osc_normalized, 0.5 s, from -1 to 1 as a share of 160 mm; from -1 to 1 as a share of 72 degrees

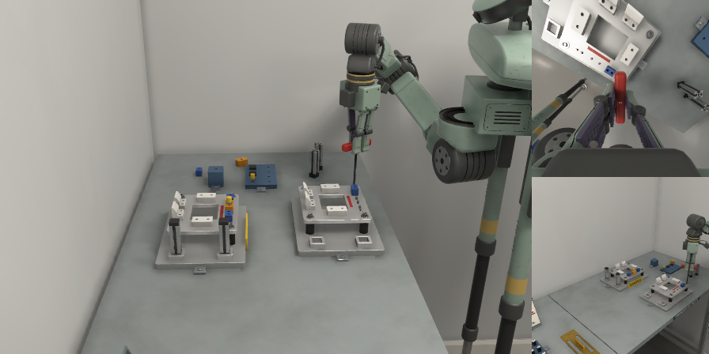R 475 7 167, 0 0 -100, 65 -76 0, 14. Base. Camera 527 1350 669, 11 -91 -40, -99 -12 -1

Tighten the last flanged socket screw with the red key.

[0.000, -0.002, -0.011, 0.000, 0.000, -0.708, 1.00, 0.000, 0.000, 0.000]
